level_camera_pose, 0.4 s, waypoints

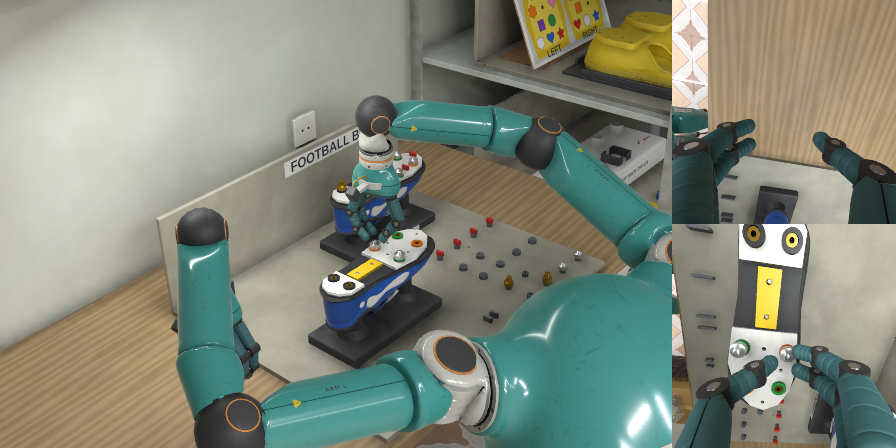R 28 889 1488, -3 100 3, -83 -4 55, 14, tips 0 -15 144, 12 17 145, -12 15 145. L -219 899 1138, 1 100 1, -82 0 58, 62, tips 0 40 145, 12 -39 146, -12 -39 147. Base. Camera 1076, -3 50 86, 100 5 0
R507722622497600503417496555014t500500500i500500500m500500500 L445725534501600501418500558062t500500500i500500500m500500500 B500500500

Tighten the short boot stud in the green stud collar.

R514719616499600501403499524021t500495502i500502501m500503501 L445725534501600501418500558063
